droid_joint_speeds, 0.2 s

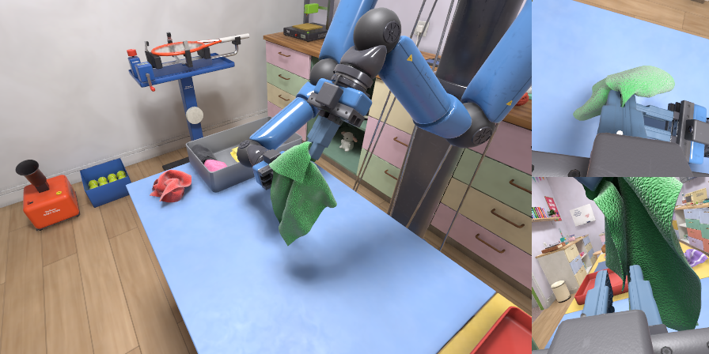R joints -4 20 49 101 -88 -104, 531 35 206, 3 98 17, 99 -1 -12, 20. L joints -26 11 124 -18 -102 21, 534 71 313, 60 4 -80, 7 -100 0, 3. Torso joints 777. Base. Camera 850 402 607, -42 -66 -62, -83 56 -3

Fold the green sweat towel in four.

[-0.07, 0.02, -0.01, 0.03, 0.07, 0.00, 0.79, 0.00, 0.00, 0.00, 0.00, 0.00, 0.00, 0.95, 0.000, 0.000, 0.000, 0.00]
